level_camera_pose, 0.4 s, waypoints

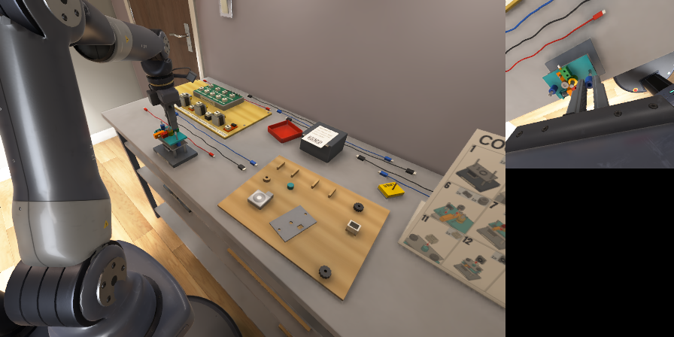R -252 377 633, 0 100 0, 59 0 -81, 13. Base. Camera 522, 0 67 74, 100 0 0
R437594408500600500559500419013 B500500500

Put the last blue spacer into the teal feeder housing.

R437595408500600500559500419007
